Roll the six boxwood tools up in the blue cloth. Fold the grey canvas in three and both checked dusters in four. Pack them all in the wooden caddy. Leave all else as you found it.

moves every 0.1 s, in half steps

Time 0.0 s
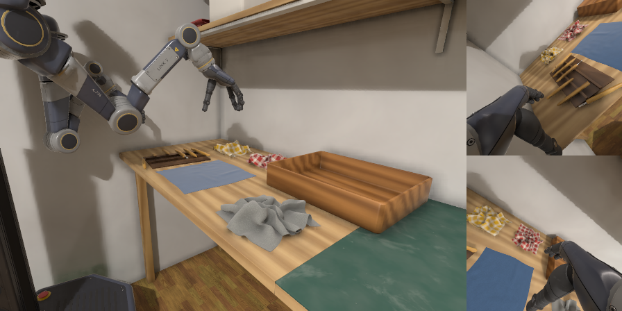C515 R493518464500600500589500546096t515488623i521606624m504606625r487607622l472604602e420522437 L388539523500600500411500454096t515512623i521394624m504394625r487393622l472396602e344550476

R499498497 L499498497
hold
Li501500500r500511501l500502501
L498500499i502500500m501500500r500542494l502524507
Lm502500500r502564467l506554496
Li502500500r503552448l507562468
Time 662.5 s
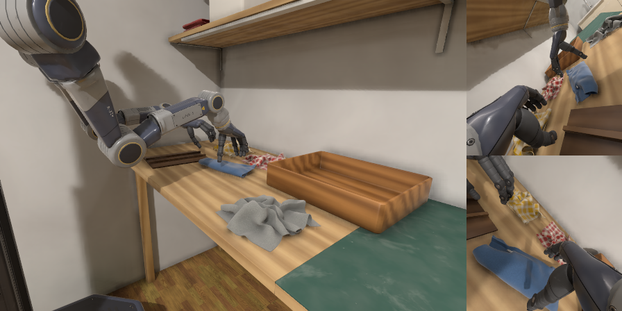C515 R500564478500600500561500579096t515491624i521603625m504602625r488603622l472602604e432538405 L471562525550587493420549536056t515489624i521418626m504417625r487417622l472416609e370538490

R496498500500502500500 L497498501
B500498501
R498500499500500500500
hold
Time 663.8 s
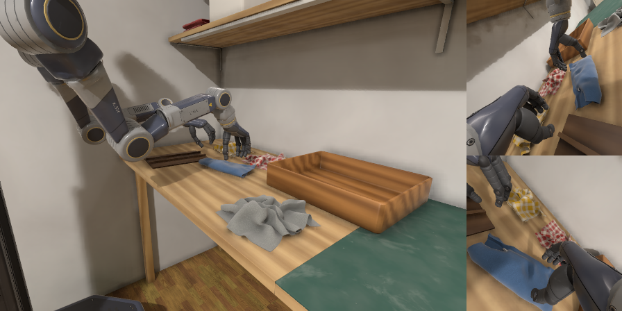C515 R503563478497600495559506580064t515508624i521587626m504587625r488588622l472592608e437534409 L473562521539592502410538520031t515476625i521430626m504430625r487429622l472426610e369542484

R520494496493494505500t500505500m500493500r500492500l500491500 L512492470498468517500t500497499i500504499
R521494497494496504500t500506500m500498500r500494500l500495500 L512494470496468518500t499500500i500501500
R520494496494496504500t500501500i500497500m500497500r500497500l500498500 L511496472494470517500t499500500
R520496496493494505500t500503500i500496500m500496500r500497500 L512498475495470515500
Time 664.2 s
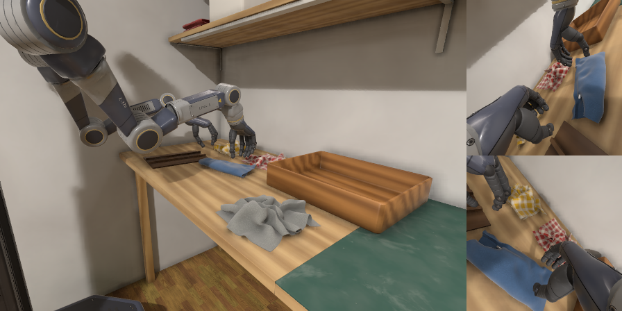C515 R508562477493599489555513582045t515518624i521578626m504578625r488577622l473578609e443530413 L475561515524597507403524494027t515475624i521433625m504432625r487431622l472429610e371543481

R520498496493494505500t501507499i500494499 L511500477496472513500
R520500496494496504500t500501500i500498500 L511502477495472511500
R520504496494496504500t500507499i500495499m500498499 L511506477496472509500
R521506497493494505500t500497500i500501500m500501500 L512510475496472509500
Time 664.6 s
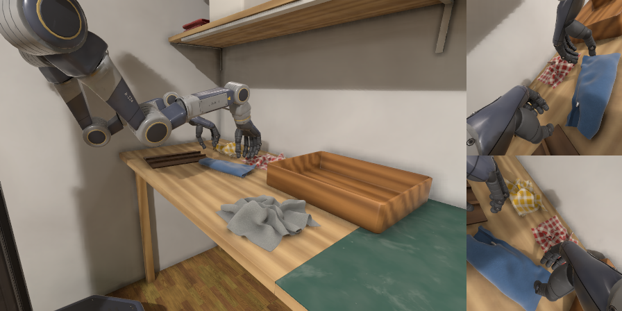C515 R513563477489598483551520583037t515522624i521573625m504574625r488575622l473577609e448525415 L478562510514599508405515472028t515475624i521432626m504432625r487431622l472429610e376543480

R521506497493494505500m500501500 L510516474493474510500
R521508497492494503500t500496501 L510518478491474509500
R519508498492496503500 L510516480494476508500
R514506498494496504500 L509514482495480506500
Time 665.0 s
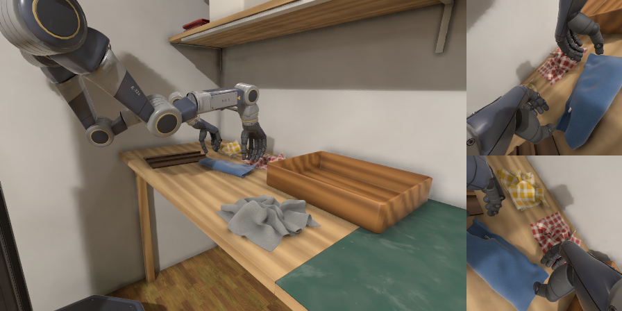C515 R517565476487596476547527584040t515519624i521574625m504575625r488575622l473577609e455519417 L480566505505600504412507453028t515475624i521432626m504432625r487431622l472429610e381542479

R512504497496496503500 L505510485496484505500
R511504496497498501500 L503508488496486503500
L502504492
hold
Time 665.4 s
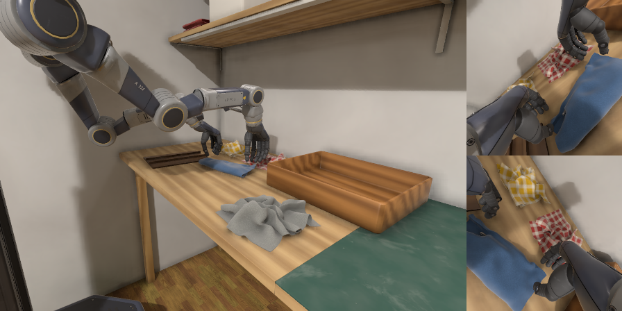C515 R520566476486595474545530584040t515519625i521574625m504575625r488575622l473577609e458516417 L481568503503600502417503445028t515475624i521432626m504432625r487431622l472429610e383541478

hold
hold
hold
R498508499 L499508497
R498516499 L499516497
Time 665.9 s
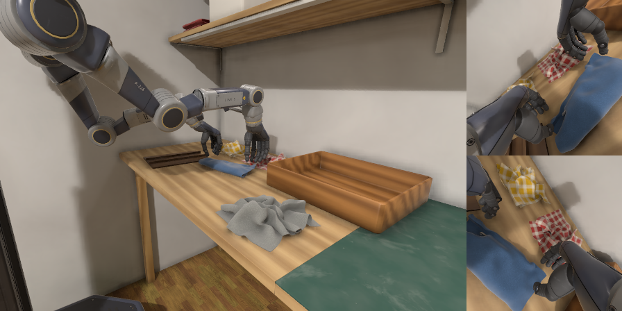C515 R520566476486595474545530584040t515519625i521574625m504575625r488575622l473577609e458516417 L481568503503600502417503445028t515475624i521432626m504432625r487431622l472429610e383542478

R499522497 L499522497
R499522497 L498524499
R497520496 L498522499
R499516497 L498516499500500500500
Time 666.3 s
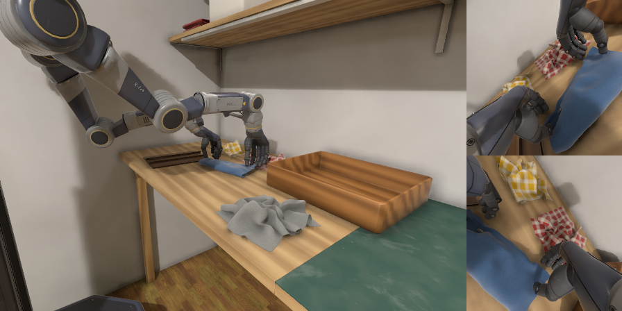C515 R520571476486595474545530584040t515519625i521574625m504575625r488575622l473577609e458517416 L481574503503600502416503445028t515475624i521432626m504432625r487431622l472429610e382542477

R499510497 L498508499
hold
hold
hold
hold
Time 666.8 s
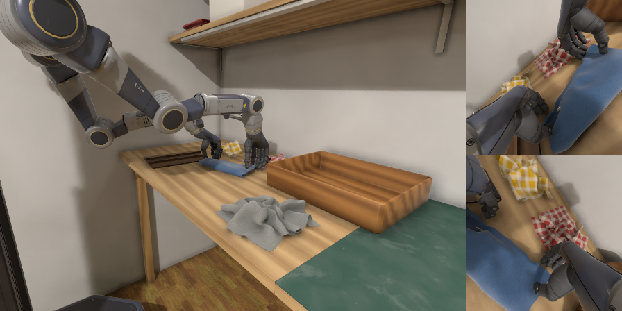C515 R520573476486595474545530584040t515519625i521574625m504575625r488575622l473577609e459517416 L481575503503600502416503445028t515475624i521432626m504432625r487431622l472429610e382543476

R496498498t500505499i500497500m500496500r500495500l500496500 L499498497t500495500i500505500m500504500r500505500l500505500
R495496496t500506499i500496500l500495500 L497498496i500506500m500505500r500506500
R496496494t500505500m500495500r500495500l500495500 L495500496t500495500i500506500m500505500r500506500l500505500
R496496494t500503500i500496500m500496500r500495500l500495500 Lt500495500i500506500m500505500r500506500l500506500
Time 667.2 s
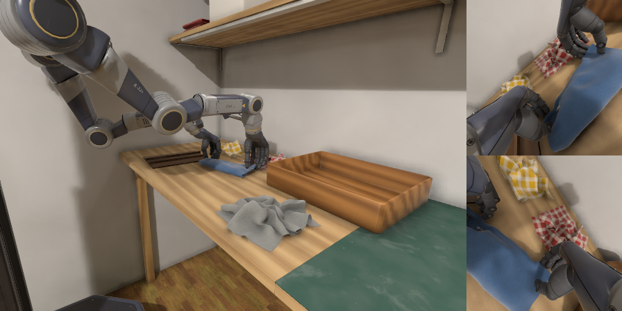C515 R519572475486595474545530584031t515524624i521570625m504571625r488570622l473572609e458518416 L481575502503600502416503445018t515470624i521438626m504436625r487437622l472434610e381543476

Rt500502500i500496500m500496500r500495500l500495500 L497498496t500496500i500506500m500505500r500506500l500506500
R497496496t500503500i500496500m500496500r500495500l500495500 L495498497t500495500i500506500m500505500r500506500l500506500
R498496495t500503500i500496500m500496500r500494500l500495500 L495500497t500495500i500507500m500505500r500506500l500506500
R496496494t500503500i500496500m500496500r500495500l500495500 Lt500495500i500507500m500505500r500506500l501506500
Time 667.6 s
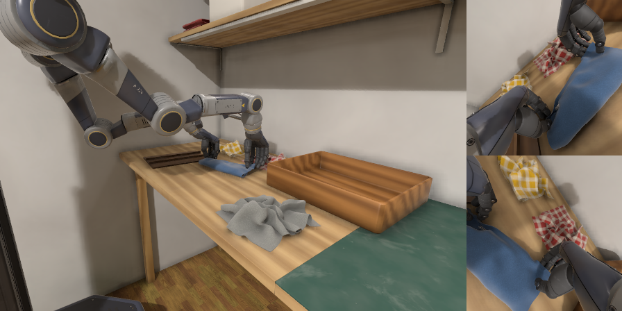C515 R519572475486595474545530584024t515527624i521566625m504566625r488564622l473566609e457519416 L480575502503600502417503445006t515465625i521445626m504442626r487444622l472441610e381543476

R496498494t500503500i500496500m500495500r500494500l500495500 L497498496t500495500i500507499m500505500r500506499l501506500
R496498494t499504500i500496500m500495500r500494500l500495500 L495498496t500495500i500507498m500506500r500506499l500506499
Ri500496500m500495500r500494500l500495500 L495498496t500494500m500506500r500505500l500506499
R495496496t500504500i500496500m500495500r500494500l500495500 L495498497t500493499m500506499
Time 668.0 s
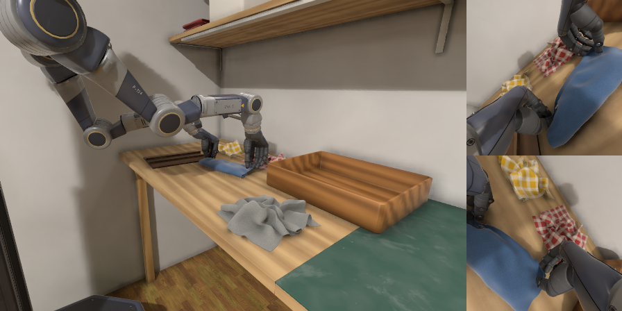C515 R519572474486595474545530584014t515531624i521561625m504560625r488557622l473560609e457520415 L479575501503600502416503445000t515463626i521449626m504448626r487451622l472449609e380543475

R495496496t500504500i500496500m500495500r500494500l500495500 Lt501490497i499506498m500503498
R495498496t500504500i500496500m500495500r500494500l500495500 L496500498t502479492i498512495m500506496
R498496495t500504500i500496500m500495500r500494500l500495500 L495500496t503469486i498518492m501508495
R498496495t500504500i500495500m500495500l500495500 Lt504467485i498520491m501509495
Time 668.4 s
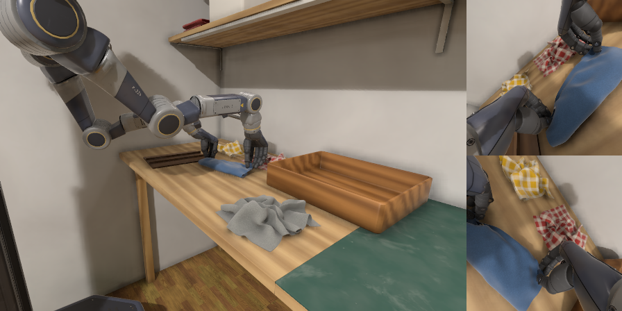C515 R518571473486595474545530584003t515536624i521556625m504553625r488549622l472553609e456520415 L479575501503600502416503445000t514461625i520448626m504449626r487453622l472451609e380544475

R497498496t500504500i500495500m500495500l500495500
Rt500504500i500495500m500495500
Rt500505500i500495499m500496500
Rt500506500i500494499
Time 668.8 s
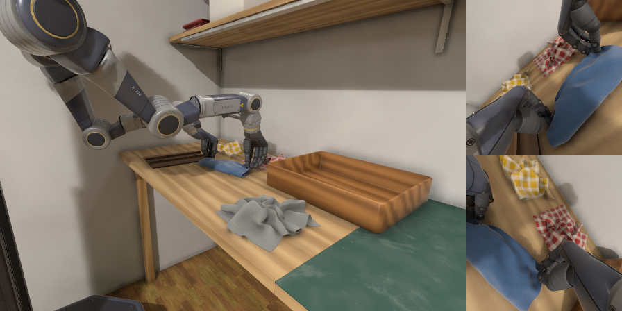C515 R518571473486595474545530584000t515538625i521552626m504549626r488547622l472549609e456521415 L479575501503600502417503445000t514461625i521449626m504449626r487453622l472451609e380544475

Rt500507499
Rt500508497m500496498
Rt501519493i498489496m501493497
R497496496t503529487i498484493m501491495 L498496499
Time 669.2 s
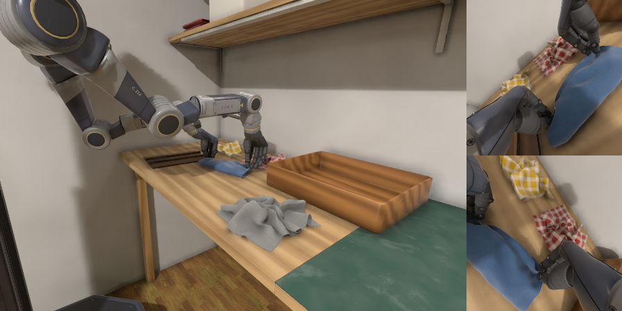C515 R518571473486595474545530584000t515540625i521551626m504548626r488547622l472549609e456521415 L479575501503600502416503445000t514461625i521449626m504449626r487453622l472451609e380544475

R495494496504500497500t503531485i498483492m501491495 L496492503
R495490497506500496500 L495488506
R493488497506500496500i500482492 L495484506
R493486497508500497500t505529486 L495480506
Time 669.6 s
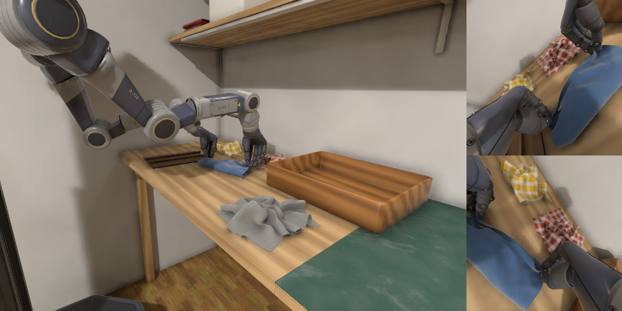C515 R517569473488597478546525585000t514542624i519553626m502547625r488547622l472549609e453523414 L478572502503600502416503445000t514461625i521448626m504449626r487453622l472451609e380544475

R491488496508500497500 L496480505
R492486494509500495500 L496480503
R493484492509500495500 L497478501e505492513
R491480491510500494500 L497476496e506492514
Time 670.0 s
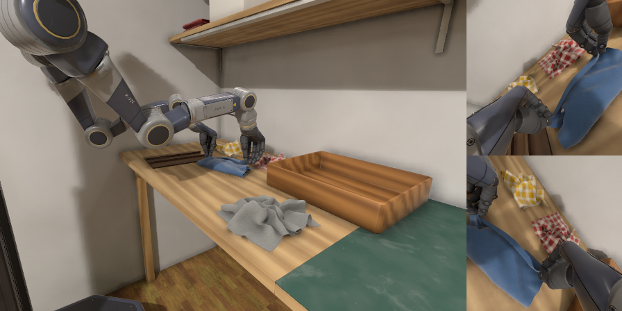C515 R516566472492598485547517587000t514542624i519553626m502547625r488547622l472549609e450527412 L477568503503600502416503445000t514461625i521448626m504449626r487453622l472451609e380543477

R490480488512498495500 L496474494
R491480487511498496500 L496476494
R495482488509500495500 L497478496
R495488493 L499486497
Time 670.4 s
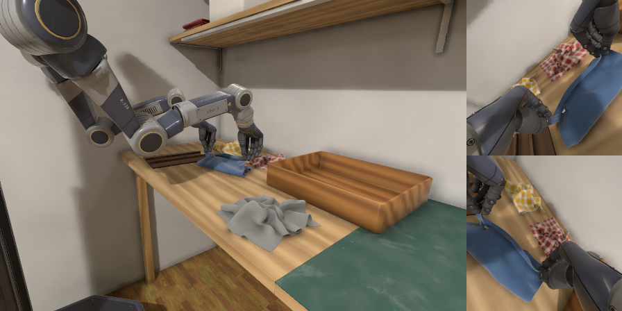C515 R514562470496600492546509588000t514542624i519553626m502547625r488547622l472549609e446531409 L477563502503600502417503445000t514461625i521448626m504450625r487453622l472451609e381542478

R497494496503500499500
hold
L498498499
hold
hold
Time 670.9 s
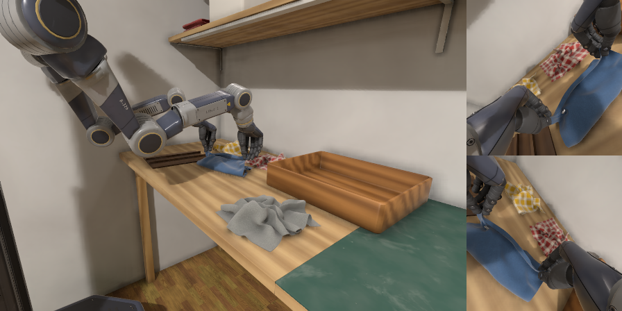C515 R514562470496600493546509588000t514542624i519553626m502547625r488547622l472549609e446532409 L477563502503600502416503445000t514461625i521448626m504450625r487453622l472451609e381542478

hold
R494492495501502498500 L493492497
R488486492504502497500 L488486492501500498500
R485482490506502496500 L485482490502500496500
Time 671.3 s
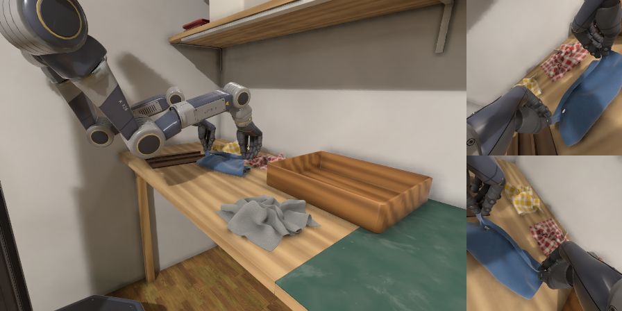C515 R514561470496600493547508588000t514542624i519553626m502547625r488547622l472549609e444533408 L476562502503600502416503445000t514461625i521448626m504450625r487453622l472451609e380542478

R484480488509504495500e478512494 L483480489504500497500
R482480487508504497500 L483480489504500497500
R481484484506504496500 L481482489502500496500
R479488483507504495500 L480484486502502496500
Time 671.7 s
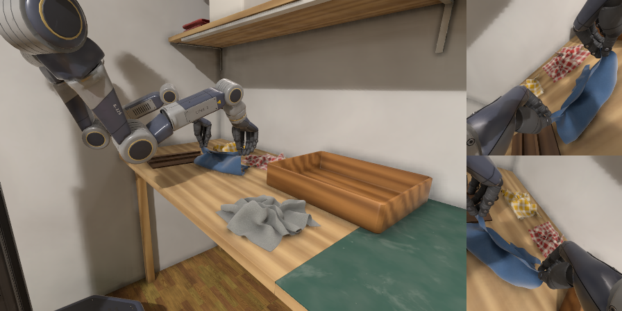C515 R510557467500600500550501587000t514542624i519553626m502547625r488547622l472549609e439536406 L472558500506600504417507445000t515461625i521448626m504450625r487453622l472451609e378544476

R476492481507502495500 L477486482
R475492479508502497500 L474488481504500497500
R475494479508504497500 L474490481
R478496481506504496500 L477490482501500498500
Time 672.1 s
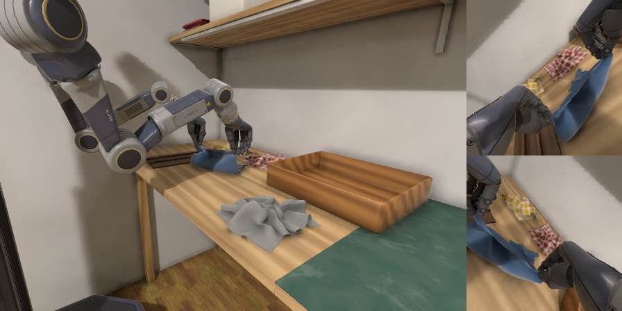C515 R505555463503600506552494585000t514543624i519553626m502547625r488547622l472549609e434541400 L467555496508600506417510446000t515461625i521448626m504450625r487453622l472451609e374546471

R483496485504502497500 L482492487501500498500
L490496493
R497498496
R499500497500500500500
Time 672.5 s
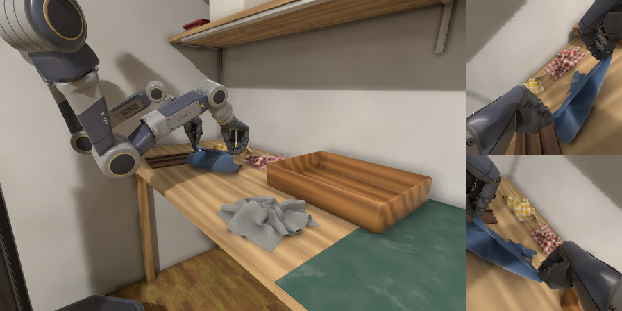C515 R503555462504600507553492585000t514543624i519553626m502547625r488547622l472549609e432542397 L465554494509599506417511446000t515461625i521448626m504450625r487453622l472451609e372547470

hold
R498498499
hold
hold
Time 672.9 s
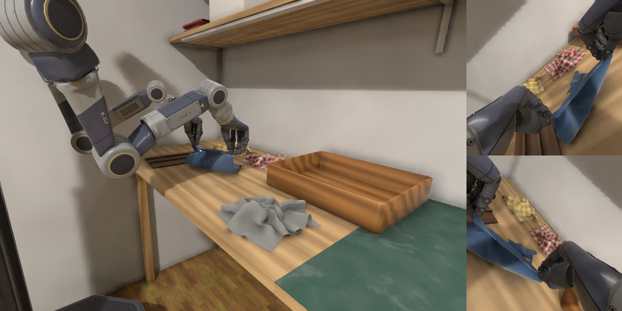C515 R502555462504600507553491585000t514543624i519553626m502547625r488547622l472549609e432542397 L465554494509599506417510446000t515461625i521448626m504450625r487453622l472451609e372547470

hold
hold
hold
hold
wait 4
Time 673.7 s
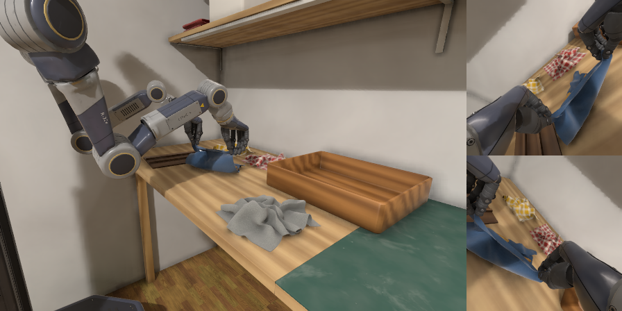C515 R503555462504600507553492585000t514543624i519553626m502547625r488547622l472549609e432542397 L465554494509599506417510446000t515461625i521448626m504450625r487453622l472451609e372547470

R489502490503500499500 L489502490501502498500
R478504481504502497500 L479504483
R470504474504504495500 L471504477502502496500
R467504473506504496500 L470504474504504497500
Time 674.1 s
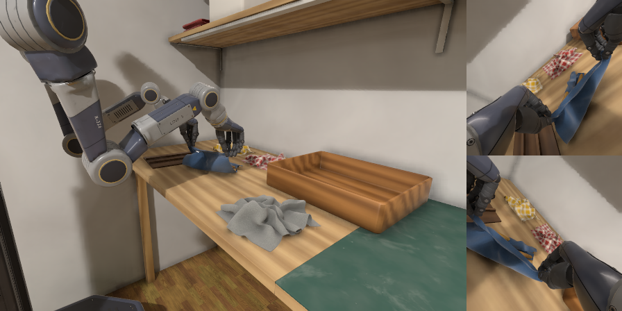C515 R499556459506599509554489584000t514543624i519553626m502547625r488547622l472549609e429545391 L461555492510599506416512447000t515461625i521448626m504450625r487453622l472451609e368549464

R465508472 L470506474504504497500
R467510473503502499500 L469508476
R468512474503504499500 L470512474500502500500
R467516473500504500500 L472514475
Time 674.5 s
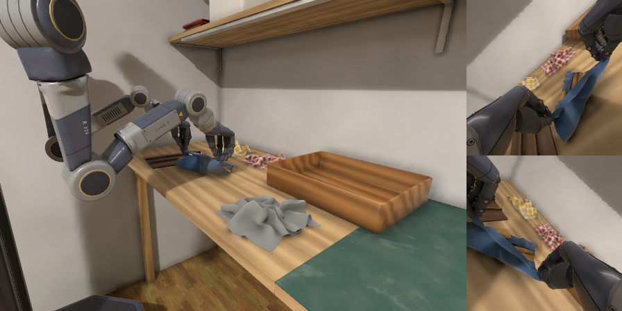C515 R491559452508599512556486582000t514543624i519553626m502547625r488547622l472549609e424549380 L454557486512599508415514449000t515461625i521448626m504450625r487453622l472451609e361550454

R467518473499504502500 L474516476500502500500
R467518473 L474518476500502500500
R471516477500502500500 L477516480
R479512483 L483512485
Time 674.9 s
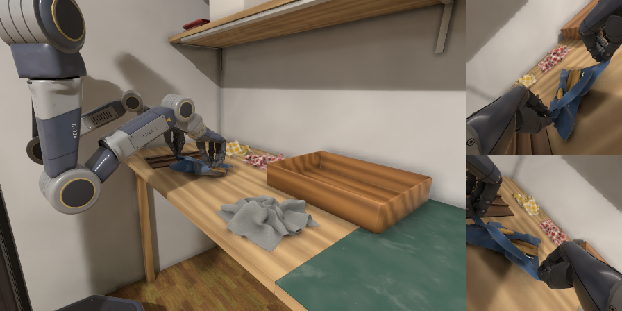C515 R484562447508599512558486581000t514543624i519553626m502547625r488547622l472549609e422550368 L449561481512599507415514450000t515461625i521448626m504450625r487453622l472451609e355550444

R488506492 L491506491
R495502497
R498500499
hold
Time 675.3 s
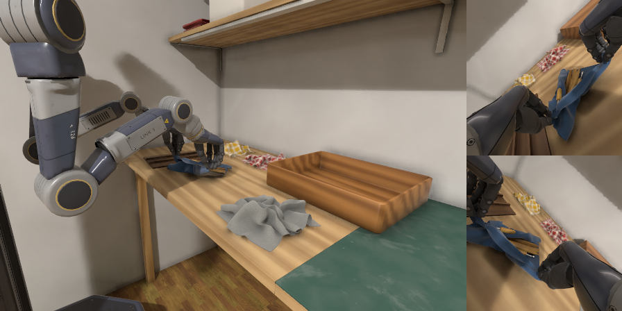C515 R483563446508599511558486581000t514543624i519553626m502547625r488547622l472549609e421550365 L449562480512599507415514450000t515461625i521448626m504450625r487453622l472451609e354550442

hold
R499498497500502500500
hold
R495504496
R491516491
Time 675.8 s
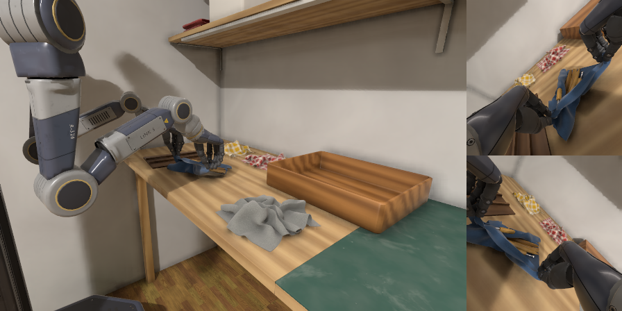C515 R483563446508599511558486580000t514543624i519553626m502547625r488547622l472549609e421550365 L449562480512599507415514450000t515461625i521448626m504450625r487453622l472451609e354550442

R487524485
R486528482
R487528485
R489528486
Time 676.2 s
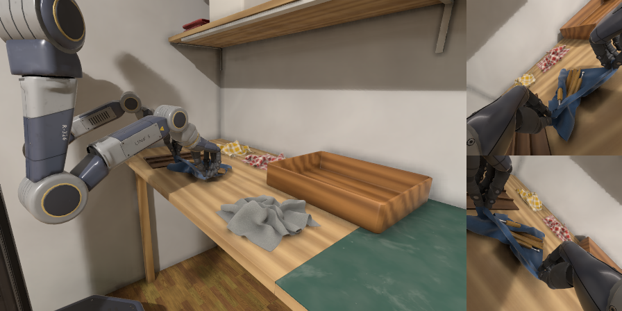C515 R481569443508599511558486580000t514543624i519553626m502547625r488547622l472549609e420550356 L449562480512599507415514450000t515461625i521448626m504450625r487453622l472451609e354550442

R490524488
R492520489
R493514492
hold
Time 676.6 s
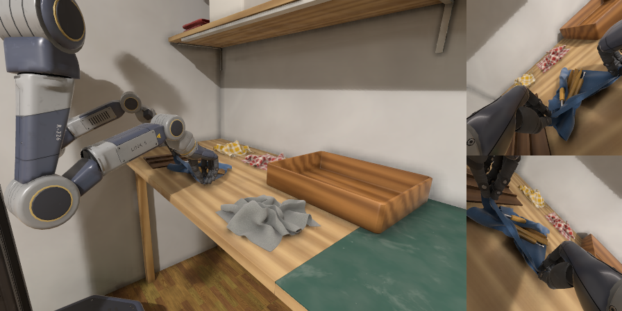C515 R479574441508599512558486580000t514543624i519553626m502547625r488547622l472549609e420549351 L449562480512599507415514450000t515461625i521448626m504450625r487453622l472451609e354550442

R499500497
hold
hold
hold
